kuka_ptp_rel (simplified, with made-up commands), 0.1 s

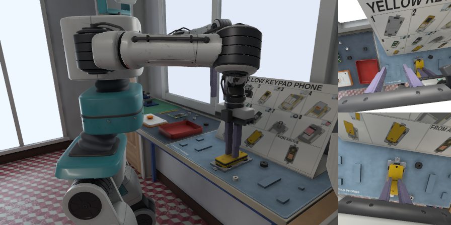R joints 89 25 -107 98 -93 73 -135, 437 -89 822, -1 -1 -100, 47 -88 0, 20. L joints 96 29 -86 100 -84 96 -81, 444 97 984, 0 0 -100, 47 -88 0, 60. Torso joints 356. Base. Camera 171 -805 1187, 7 96 -28, 100 -8 -3

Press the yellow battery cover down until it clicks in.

R: PTP_REL {A1 -0.40, A2 -0.12, A3 -0.18, A4 -0.34, A5 -0.27, A6 -0.30, A7 -0.12}
L: PTP_REL {A1 -0.04, A2 -0.06, A3 -0.03, A4 -0.18, A5 -0.02, A6 -0.01, A7 -0.13}
